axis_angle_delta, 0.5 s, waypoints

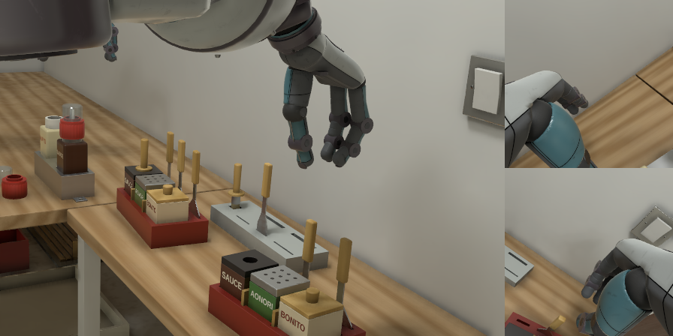R 733 -286 259, 2 1 -100, 99 16 2, 24, tips 21 36 153, 30 80 155, 6 81 154. L 602 501 265, 0 0 -100, -100 0 0, 119, tips 21 14 152, 30 -130 154, 6 -130 154. Base. Camera 221 -1101 516, 43 85 -29, 90 -43 7

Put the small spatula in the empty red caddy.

right position: 0.0 0.0 -1.2; rotation: -0.38 0.92 -0.06 0.2; thumb: 0.0 0.0 0.0; index: 0.0 -0.1 0.0; middle: 0.0 0.0 0.0
left position: 0.0 0.0 -0.1
base: 0.0 0.0 0.0
